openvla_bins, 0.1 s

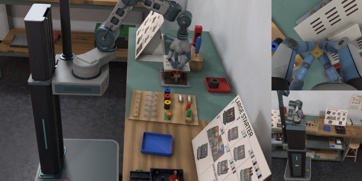R 227 -137 1839, -6 83 56, 98 -7 21, 20, tips 0 -19 157, 20 0 157, 0 20 157, -19 0 158. Base. Camera 1017, 6 -83 -55

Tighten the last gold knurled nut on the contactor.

128 128 128 125 164 152 9 128 128 128 128 128 128 128 128 128 128 128 128 128 128 128
